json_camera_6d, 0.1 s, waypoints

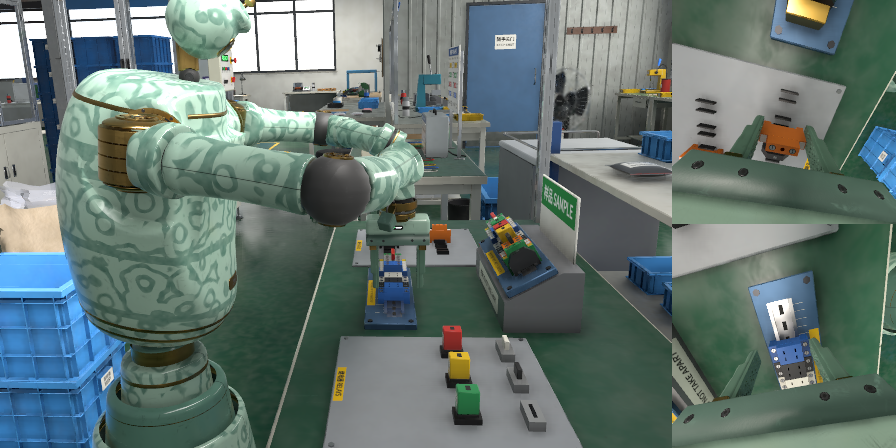R 113 103 1062, 3 97 26, -100 1 8, 68. L 124 22 1354, 3 97 26, -100 1 8, 55. Base. Camera 427, -3 -97 -26
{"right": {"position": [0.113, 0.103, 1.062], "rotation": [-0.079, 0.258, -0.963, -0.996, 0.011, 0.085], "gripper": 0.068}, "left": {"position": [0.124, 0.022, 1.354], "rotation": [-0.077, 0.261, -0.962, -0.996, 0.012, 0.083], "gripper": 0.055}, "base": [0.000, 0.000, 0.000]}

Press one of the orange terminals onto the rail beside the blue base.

{"right": {"position": [0.155, 0.104, 1.001], "rotation": [-0.088, 0.256, -0.963, -0.996, 0.007, 0.093], "gripper": 0.068}, "left": {"position": [0.120, 0.004, 1.283], "rotation": [-0.073, 0.266, -0.961, -0.997, -0.001, 0.075], "gripper": 0.045}, "base": [0.000, 0.000, 0.000]}
